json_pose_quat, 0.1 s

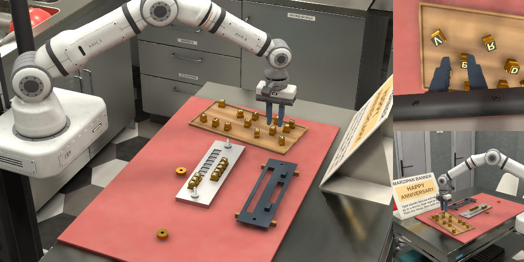R 648 358 949, 1 -1 -100, -100 -7 -1, 23. Base. Camera 1153 -1274 1982, -36 77 -53, 91 41 -2
{"arm": {"position": [0.648, 0.358, 0.949], "rotation": [0.001, 0.731, -0.682, 0.005], "gripper": 0.023}, "base": [0.000, 0.000, 0.000]}

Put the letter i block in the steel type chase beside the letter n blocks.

{"arm": {"position": [0.670, 0.412, 0.947], "rotation": [0.000, 0.734, -0.680, 0.003]}}
